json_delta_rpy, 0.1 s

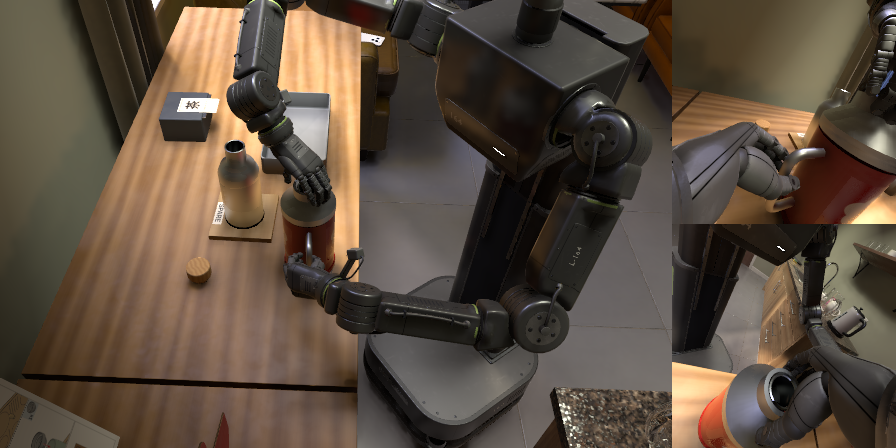R 431 -128 219, 0 -2 -100, -42 91 -2, 71, tips 13 -2 104, 18 83 105, 4 82 105, -11 80 102, -23 80 90. L 479 -55 111, -50 -71 -50, -82 58 0, 13, tips 12 -26 105, 18 -52 105, 3 -51 105, -11 -52 102, -23 -54 91. Base. Camera 824 533 964, -39 -55 -74, -83 56 2

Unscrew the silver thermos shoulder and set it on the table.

{"right": {"position": {"x": -0.2, "y": 0.1, "z": -0.6}, "rotation": {"roll": -0.1, "pitch": -0.2, "yaw": -10.6}, "grip": 0.84}, "left": {"grip": 0.13, "thumb": {"thumb_x": -0.1, "thumb_y": -0.9, "thumb_z": -0.9}}}
